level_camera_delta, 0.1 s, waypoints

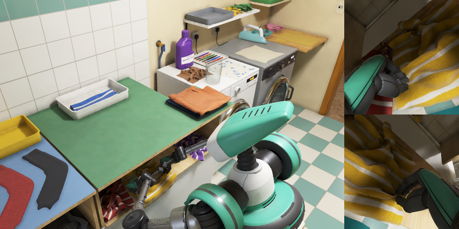R -30 1206 1208, 2 100 0, -69 1 72, 0, tips 15 40 123, 24 54 125, 6 53 124, -10 43 56, -22 42 51. L -179 1212 1055, 0 100 2, 73 1 -68, 0, tips 14 -35 125, 22 -48 125, 4 -50 126, -10 -41 57, -21 -40 52. Base. Camera 1791, 0 55 83, 100 0 0

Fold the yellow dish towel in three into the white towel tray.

R499500501500500500500t502516494i498492497m500493497r500499501l500500500 L500504499500500500500t503475490i497511495m501511494r499499500l500500500 B500500500
